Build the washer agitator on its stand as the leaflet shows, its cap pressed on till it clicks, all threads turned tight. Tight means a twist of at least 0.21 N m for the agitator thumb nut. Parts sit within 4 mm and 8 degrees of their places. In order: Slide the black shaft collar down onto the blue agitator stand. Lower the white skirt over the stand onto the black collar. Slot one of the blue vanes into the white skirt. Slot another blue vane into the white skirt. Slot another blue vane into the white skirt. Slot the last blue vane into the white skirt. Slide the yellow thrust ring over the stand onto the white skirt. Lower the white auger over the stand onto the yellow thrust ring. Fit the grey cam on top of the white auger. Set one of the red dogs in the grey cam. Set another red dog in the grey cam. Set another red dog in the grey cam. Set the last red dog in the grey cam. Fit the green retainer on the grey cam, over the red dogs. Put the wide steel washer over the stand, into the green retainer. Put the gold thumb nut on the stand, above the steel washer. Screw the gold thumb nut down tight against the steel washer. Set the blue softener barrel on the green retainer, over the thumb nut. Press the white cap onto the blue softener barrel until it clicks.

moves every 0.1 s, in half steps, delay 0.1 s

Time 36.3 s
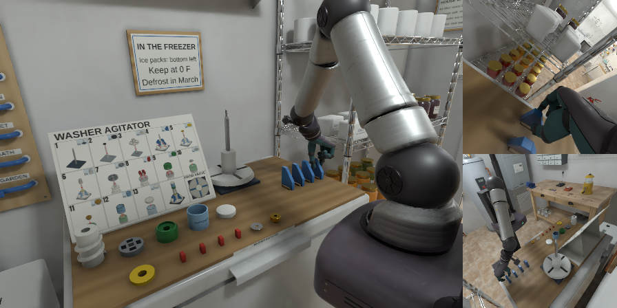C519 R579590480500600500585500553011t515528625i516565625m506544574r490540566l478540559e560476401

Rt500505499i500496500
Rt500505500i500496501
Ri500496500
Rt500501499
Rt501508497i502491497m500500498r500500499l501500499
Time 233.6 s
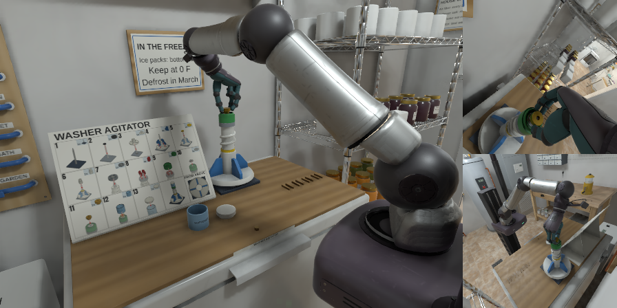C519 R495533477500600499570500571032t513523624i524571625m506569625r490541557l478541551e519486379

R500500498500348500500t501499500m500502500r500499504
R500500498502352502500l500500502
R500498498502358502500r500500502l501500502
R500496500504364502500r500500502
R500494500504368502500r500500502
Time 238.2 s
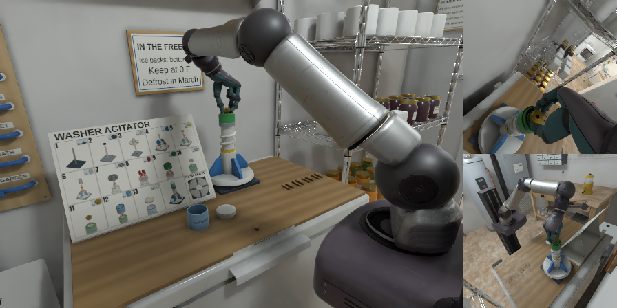C519 R496534476500600500585500552019t512529624i524564625m506562625r490542557l478542551e517490382

R500498500t509528490m499487494r500501500
hold
hold
hold
R500494502t504514496i499493498m500494497
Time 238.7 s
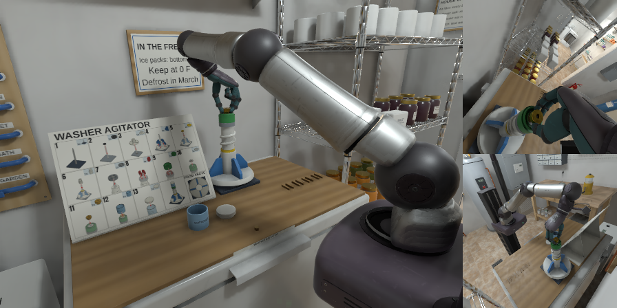C519 R495534476501600500593500537019t514529624i524564625m506562625r490543556l478542551e516495388

R500492502500492500500t499500500i500499500m501500500
R500492502500458500500t500498500i500502500m500502500
R502492502500420502500t500496500i500504500m500504500
R502494498500384502500t502493500i500510500m500510500r500499502l500499501
R504498496500364500500t502493500i500507500m500510499r500500504l501498505
R502500496500352500500t502496500i500504500m500507500r500499505l500499503
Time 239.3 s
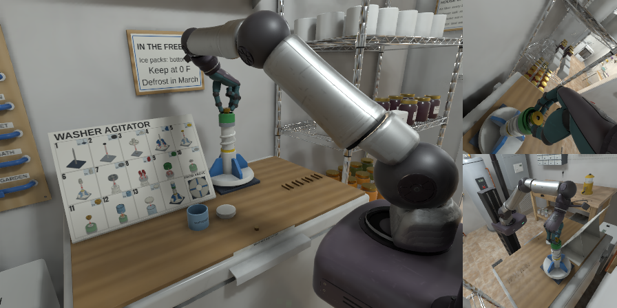C519 R495533477500600499576501565029t513524624i524569626m506567626r490543556l478542551e519486379

R502502498502348500500t501500500m500501500r500499503l501498505
R500500498502350500500i500499500r500497504l500500503
R500498498504358502500
R500496500504366502500r500499504l500500502
R500494500504370502500r500500502
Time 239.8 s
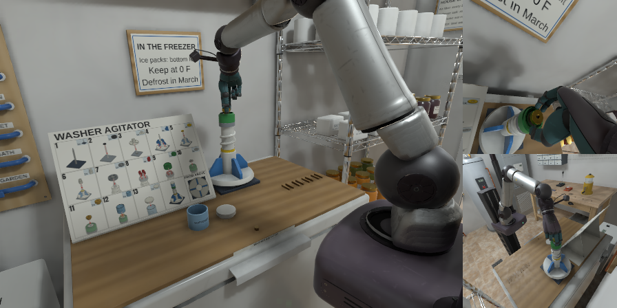C519 R496534476501600498488502599037t515521624i524573626m506573625r490540563l478540557e541468372

R500494502502370502500
R500494502502364504500r500501501l501500501
R500494502500356504500
R500494502499350506500l501499501
R500494502499346506500e515584638
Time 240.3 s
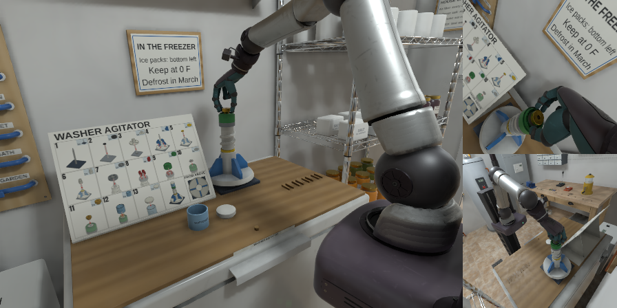C519 R495534476502600500416502554037t515521624i524572626m506573625r490540566l479540559e557468386

R502494500499352506500
R504496500497360506500
R506498499498386504500
R508500499498426502500
hold
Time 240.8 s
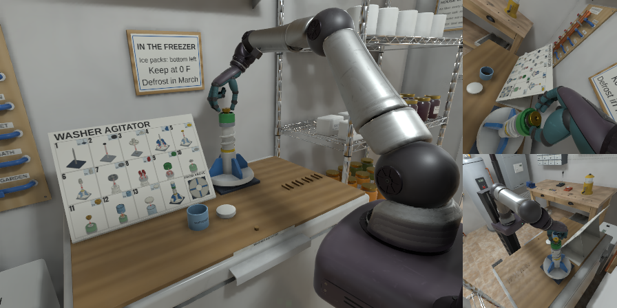C519 R494533477500600501408501462037t515521624i524572626m506573625r490540566l479539560e557486411

hold
R502498496
hold
hold
R500500498t500505500i500494500m500495500
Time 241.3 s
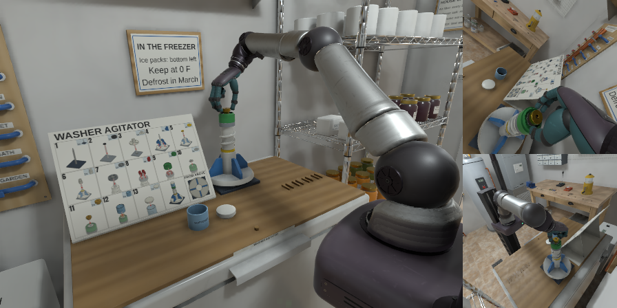C519 R495533477500600500415500447037t515521624i524572626m506573625r490540566l479539560e555492416

R502502498
R502504498t500505500i500494500m500495500
R502504498500502500500t500504500i500494500m500495500
Rt500504500i500494500m500495500
R502500498500508500500t500501500i500499500m500494500
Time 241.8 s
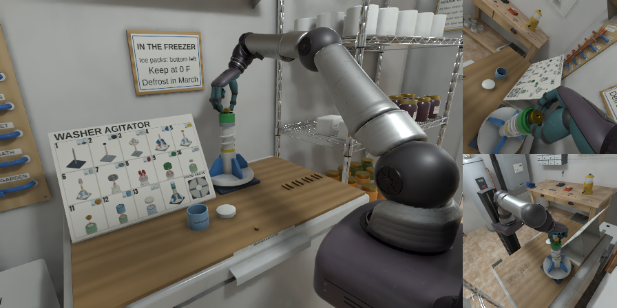C519 R495534477500600500415500448025t515526624i524566626m506567626r490540566l479539560e555492416

R502500498500540500500t500499500m500494500
R502500498500576500500t500501500i499498499m500499500
R504498496500610500500t501513497i499490498m500496498r500500499l500500499
R506498497500632500500t503525492i498486496m499492495r500500497l500500497
R504498496502646500500t505531489i498483495m499487494
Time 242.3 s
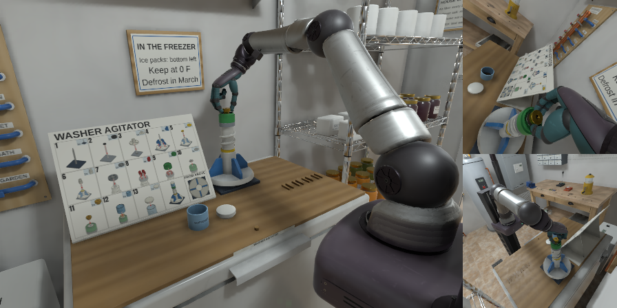C519 R495534477500600500403500476022t514526625i524564626m506563626r490540566l479539559e559482408

R505498494502652500500r500500497
R505498494502648500500i497484494r500500497l501501497
R503498494502640500500
R503498494502630500500t508529489m500487494r500500497e428484405
R501498494502626500500i497483494r500500497l500500498
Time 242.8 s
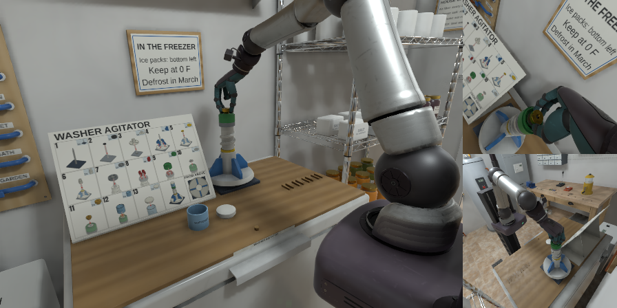C519 R496534477501600499426501567019t512529624i524563626m506562625r490540561l479540555e556467383

R501498494504626500500
R498498496504634498500r500501497l500500498
R498498496502642498500
R496496496502650496500
R496496498502652496500r499501499l500501499
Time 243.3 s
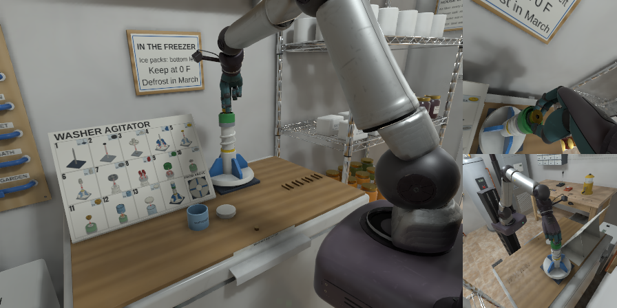C519 R496534477499600499503502600019t514528624i525564626m506561625r490541557l479540552e538470371

R496496498502652496500
R496496498502648496500
R496498498502620496500t508529489r500502499l500501499
R498498498500578498500
hold
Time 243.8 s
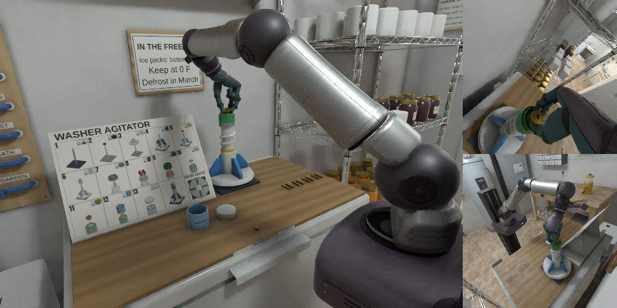C519 R496534476500600500585500552019t512528624i525563626m506562625r490542556l478541551e517490382

R498498500500514500500
hold
hold
hold
R500494502t505515496i498491498m500494498
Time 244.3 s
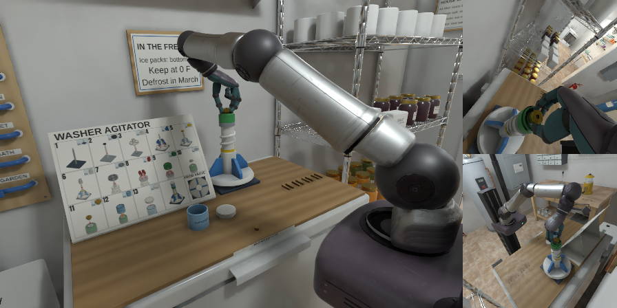C519 R496534476501600500593500537019t513528624i525563626m506562625r490543556l478542550e516495388

R500492502500492500500t501500500i500499500m500499500
R500492502500458500500t500498500i500502500m500502500
R500492502500420502500t500496499i500504499m500504499
R500494498500384502500t501492499i500510499m500510499r500499502l500499501
R504496496500364502500t502493499m500510499r500496504l501498505
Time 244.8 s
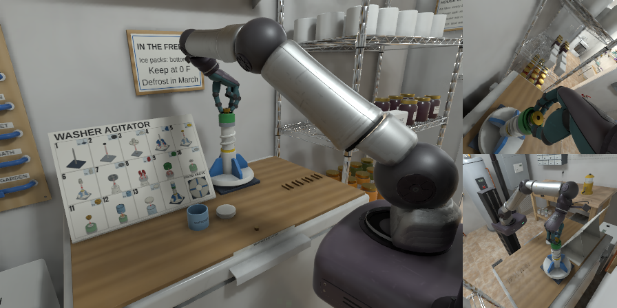C519 R495533477500600499581500558026t513525624i525566626m506566625r490543556l478542550e517491383

R504500496500352500500t502497501i499505500r500499505l500499504
R502500498502346500500m500502500r500499503l501498504
R500500498502350500500r500501504l500499504
R500498498504358502500t500501500l501499504
R500496500504366502500r500501503l500501503
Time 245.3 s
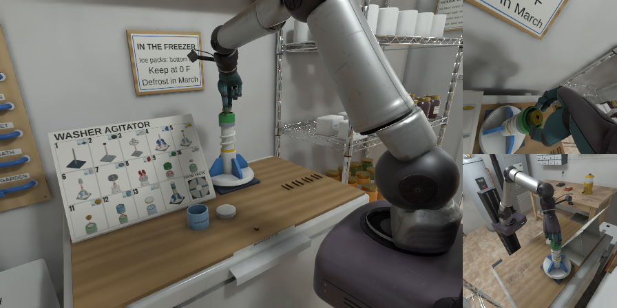C519 R496534476501600498497502600038t515520625i524573625m506574625r490541562l478539557e536471371

R500494500504370502500r500500502l501500502
R502492502504370502500
R502494502502364504500r500499501
R500494502500356504500r500499501
R500494502499350506500
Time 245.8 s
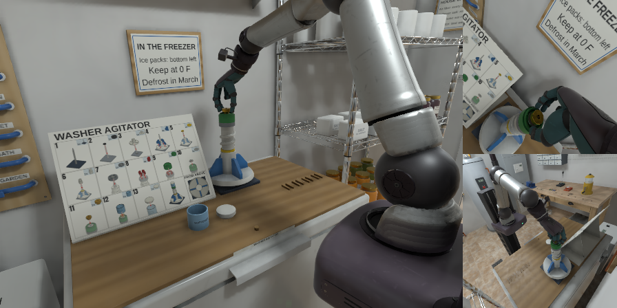C519 R495534476502600500421502561038t515521624i524573625m506573625r490541565l479539559e555467382

R500494502499346506500r500499501
R502494500499352506500
R504494500497362506500
R506496499498386504500
R506500499498426502500
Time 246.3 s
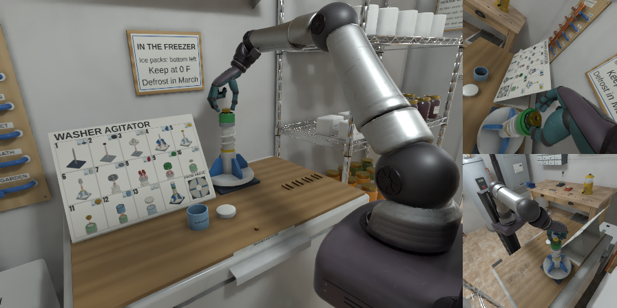C519 R494533477500600501405501469038t515521624i524573625m506573625r490540566l479539560e559481407

R506500497
hold
hold
hold
hold
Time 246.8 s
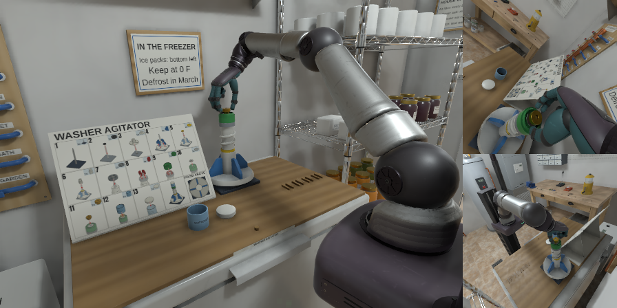C519 R495533477500600500415500447038t515521624i524573625m506573625r490540566l479539560e555492416

R502502498t500505500i500495500m500496500
R502502498
R502504498t500505500i500495500m500496500
R502504498500502500500t500504500i500495500m500496500
Rt500504500i500495500m500496500
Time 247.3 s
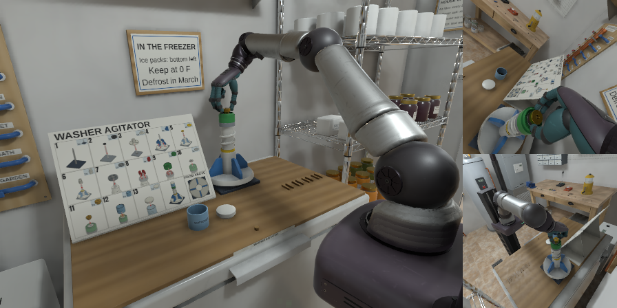C519 R495534477500600500415500447028t515526624i524568625m506569625r490540566l479539560e555492416

R502500498500508500500t500504500i500495500m500496500
R502498498500540500500t500499500i500500499m500496501e514452461
R502498498500576500500m500496501
R502498496500612500500m500495500
R504498496502634500500m500494500
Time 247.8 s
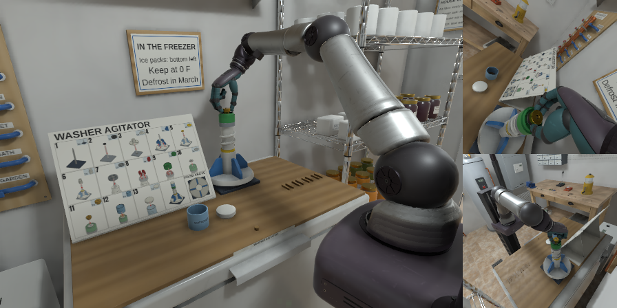C519 R495534477500600500403500476025t514524625i524566625m506563626r490540566l479539560e558482408

R504498496502646500500t501510498i500498500m500496498
R506500497502652500500t502521495i499493499m500492496r500500497l500500498
R506498497502646500500t504530490i498488497m499488493
R502496496504638502500t505528490i498488496m499486493r500500497l501500497
R500498496504630500500t505527490i498486496m499484493r500500497l501501497
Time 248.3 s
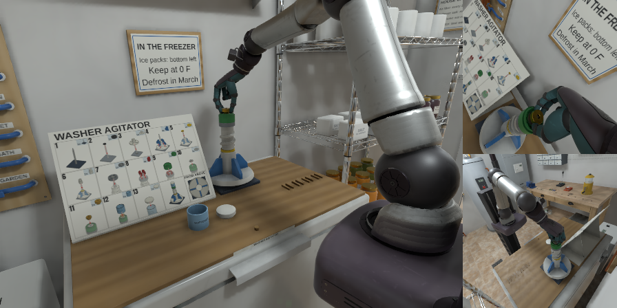C519 R496534477501600499420502560020t513529624i523565625m506563625r490540564l479539558e558468387

R500498496504628500500r500500497
R500496496502626500500r500500497l500500498
R500496496502632498500r500500497l500500498e381536451
R500496498502640498500
R498496498502650496500t505527490r500501497l500501498
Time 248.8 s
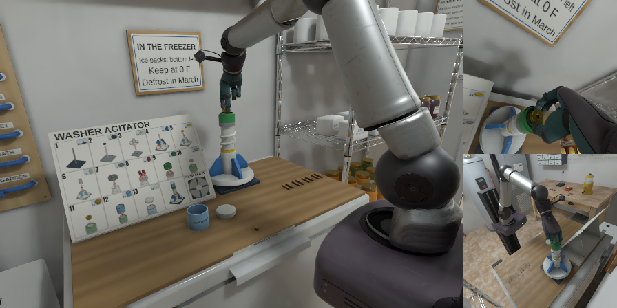C519 R496534476500600498494502600019t514529624i524565625m506562625r491540559l479539554e543468373

R498496498504654496500
R498496498504652496500
R498496498502648496500m499486494r499501499l500501499
R498496498500620496500
R500498498500578498500
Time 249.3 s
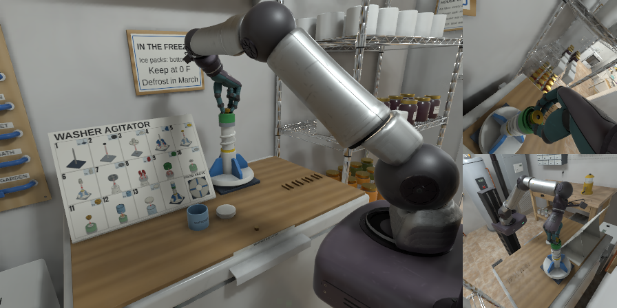C519 R495534476499600500581501559019t511529624i524564625m506562626r490541557l479541552e519486378

Rt509528490i498488496m500485493r500501499l500501499
hold
hold
Rt510528490r500501500
hold
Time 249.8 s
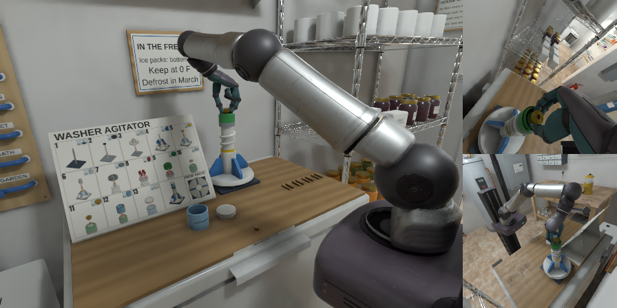C519 R495534476500600500593500538019t511529624i524564625m507562626r490542556l478542551e516495387

R500496498t505515496i499494498m499492496
R500492498t499500500i500499500m500499500r500499500
R500490500500478500500t499498500i500502500m500502500
R502492500500440500500t500496500i500504500m500504500
R502494498500402500500t502492500i500509500m500511499r500499502l500499501
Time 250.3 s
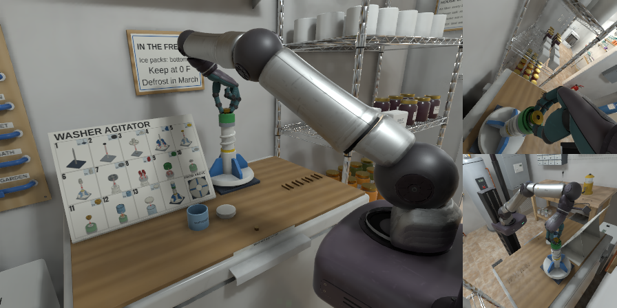C519 R495533476500600500589500547025t511526624i524566625m506566627r490542556l478542551e516492385

R504496498500374500500t503493500i500510500m500510499r500498503l501497503
R506500499500358500500t503496500i500504500m500507499r500499506l500499504
R504500498500350500500m500501499l500499503
R504502498502348500500t502501500m500498500r500500503l500501504
R502500498502354502500r500500502l501499504
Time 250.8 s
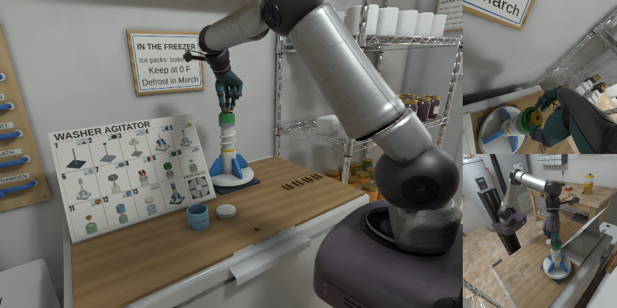C519 R495533476500600498528502596039t514520624i524573625m506574625r490540562l478540555e528476372

R502498498504362502500r500500502l501499504
R502496500504368502500r500500502
R502494500504370502500r500500502
R502494502502368502500r500500502
R502494502502360504500
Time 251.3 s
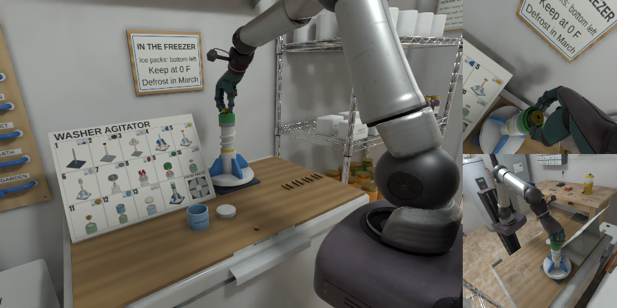C519 R495534476502600499440502580037t515521624i524573625m506573626r490540565l479539559e551466377

R502494502499354506500
R502494502499348506500
R502494500499350506500
R504496500499360506500
R504498498498372504500
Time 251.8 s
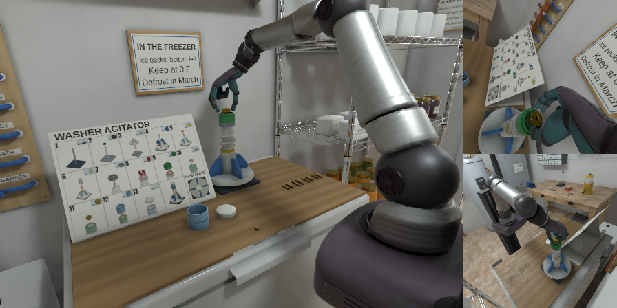C519 R494533477501600501400501496037t515521624i524573625m506573626r490540566l479539559e559475399

R506500499498406502500
R506500499498442502500
hold
hold
hold
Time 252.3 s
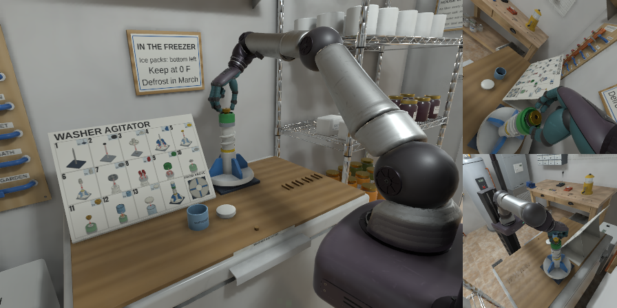C519 R495533477499600501415500447037t515521624i524573625m506573626r490540566l479539559e555492416

hold
hold
hold
R502500498t500505500i500495500m500494500
R502502498500502500500
R502504498i500495500m500494500
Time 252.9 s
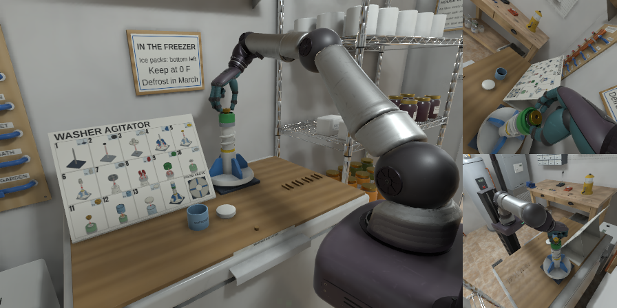C519 R495533477500600500415500447030t515524624i524569625m506569626r490540566l479539559e555492416

R502504498t500504500i500495500m500494500
R502502496500502500500t500504500i500495500m500494500
R502500498500508500500t500504500i500495500m500494500
R502500498500540500500t500501500i500499500m500499500
R502500498500576500500t501512497i499495498m500495497r500500499l500500499
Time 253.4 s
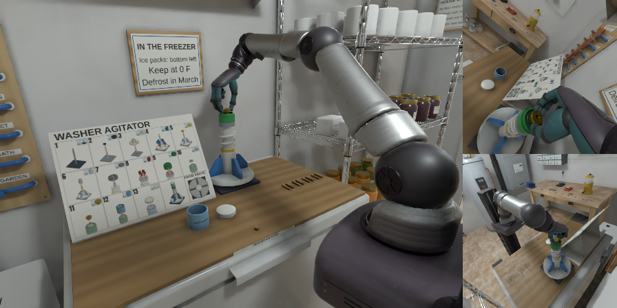C519 R495534477500600500414500449022t515526625i524565626m506563626r490540566l479539559e555492416

R504500496500612500500t502522493i498490497m499490495r500500497l500500497
R505498494500632500500t504528489i498486495m499487493l501500497
R504498496502646500500t507527490m499487494r500500497
R502498496502652500500t509528490i497486496m500485494r500500497l501501497
R502496496502648500500i497486496
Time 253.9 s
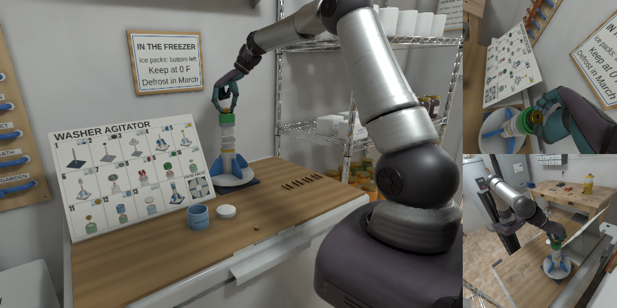C519 R495534477501600499403501524018t509530623i525564625m506562625r490540563l479539556e561474398

R503496494502640500500t512527490m500487494r500500497
R503498494502626500500t513527490i497485495m499486494r500500497l500500498
R502498498500500500500t515527490l500500498
Rt517526490r500501498l500500498
hold
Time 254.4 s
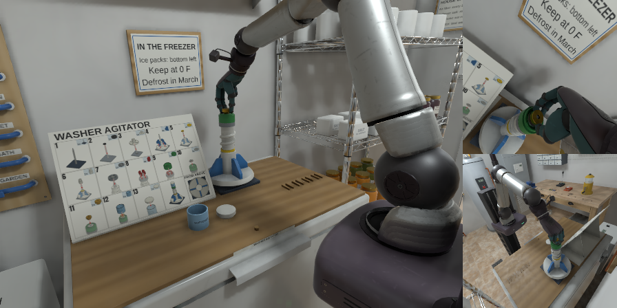C519 R496534477501600499442502581016t506531623i526563625m506562625r491540558l479540553e553466379

Rt518526490i495484494r499501499l500501499
hold
Ri495482493m500490495r499501499
R496500496500504500500
R498498496500514500500r500501499l500501499
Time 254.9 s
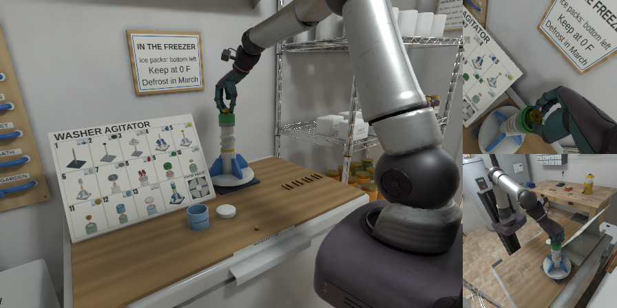C519 R496534477501600499425501566017t513530624i525565626m506559625r490541557l479541552e557467384

R498498496500520500500
R498498496500526500500
R498498496500526500500t514527489i495481493r500501499
R498498496500528500500
R498498496500524500500
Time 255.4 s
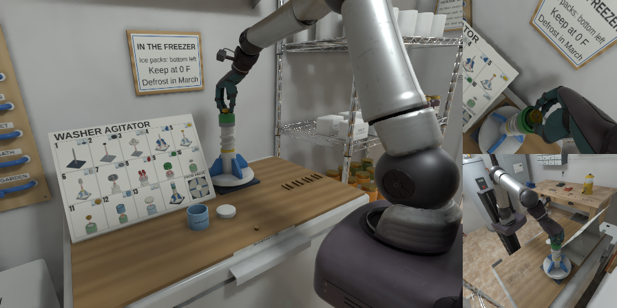C519 R496534477501600499434501575017t511530624i525565625m506559624r490542556l478542551e556466382

R495498491500520500500t514527489m500494497
R493498491500514500500
R493498491500512500500
R491498491500510500500
R491498491500510500500
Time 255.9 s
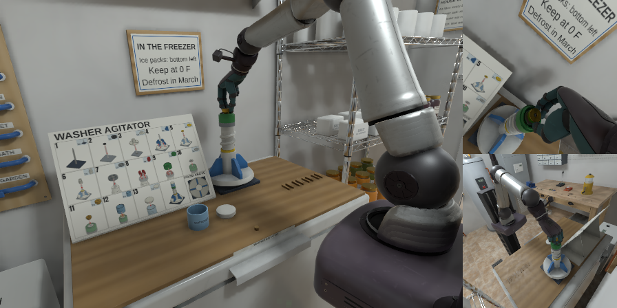C519 R497534478501600499443501582014t513532623i523565625m506556623r490543556l478542551e554466379

R491498491500512500500m500496498
R491498491500518502500
R491498489500522502500
R491498489500526500500t515526490i498480493m500498500
R491498489500526500500
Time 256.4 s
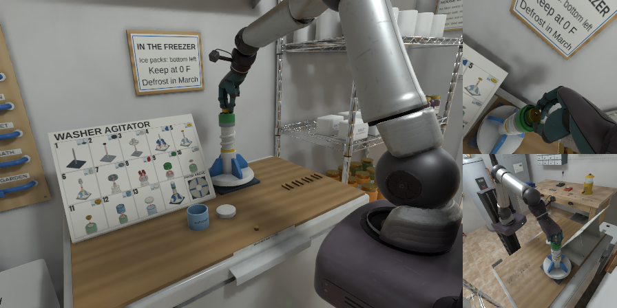C519 R497534477500600499452501588012t512533623i523566625m506554622r490543556l478542551e553466378

R491498491500526500500
R489498491500522500500i496478492
hold
hold
hold
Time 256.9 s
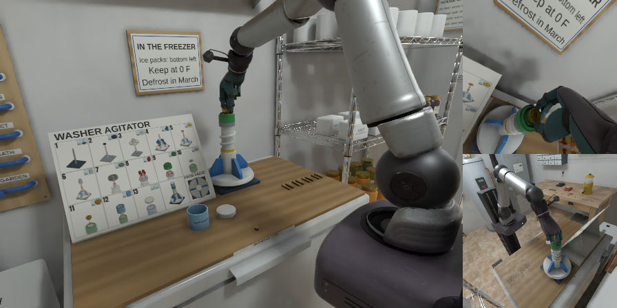C519 R497534477501600499465501593011t510534623i523566626m506554623r490543556l478542551e550466375

Rt507522491i499484495m499494497
hold
Rt507521492
R489494491t508516494i498486495m500498498r500500501l500500501
R487490491t508503499i498495498m501508501r500499504l501498503
R485488490498474502500t507489502i499504500m501514503r500498508l501498507
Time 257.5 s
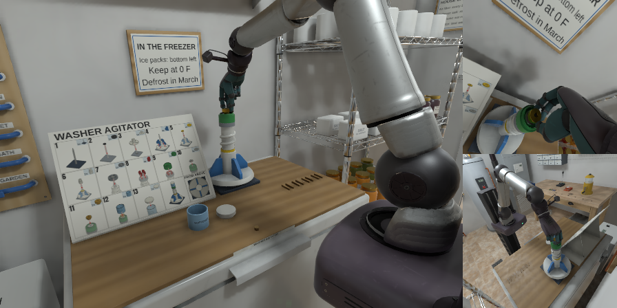C519 R497534477501600499466501594008t508536622i525566626m505552622r490543556l478542551e549466375

R485488490498438502500t506486502i499506500m501515503r500499506l501498507
R487490492498402502500t508485502i500506500m501518503
R496494498500382500500t504491501m501513501r500500502l500499502
R500496502502372502500t501497501m501508500r500500502l500500502
R502494502502368504500t500501500m500499500r500500502
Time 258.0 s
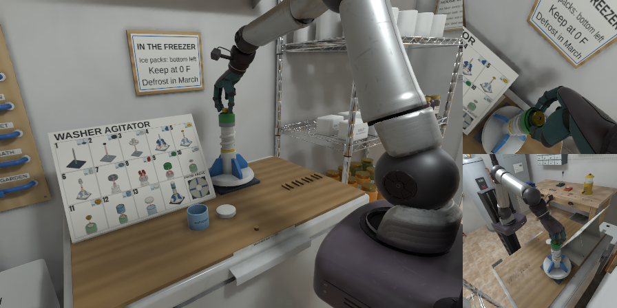C519 R495534476502600498431503573039t515520624i524573625m506574626r490541563l479539558e555467382

R502496502500366504500t499502500i500499500r500500502
R502496500500366504500m499496500r500499501
R502496500498368504500
R502498500498372504500
R504500498498388502500
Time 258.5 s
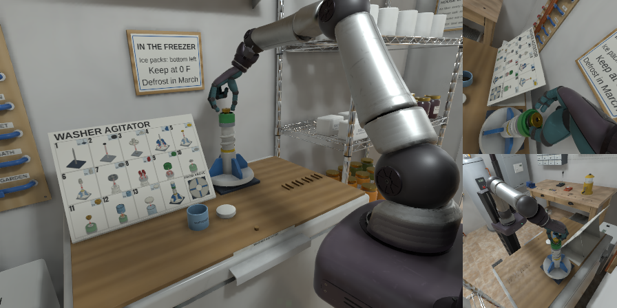C519 R494533476502600501401502484037t515521624i524572625m506573626r490540566l479539560e559482408

R506502499498424502500
hold
hold
hold
hold
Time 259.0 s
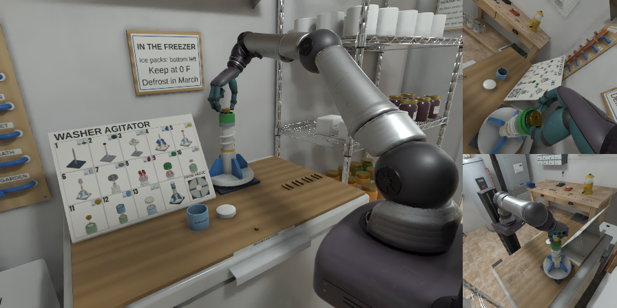C519 R495533476501600500416501446037t515521624i524572625m506573626r490540566l479539560e555493417

hold
hold
Rt500503500i500496500m500496500
R500500498t500505500i500495500m500495500
R500502498502502500500i500495500m500495500
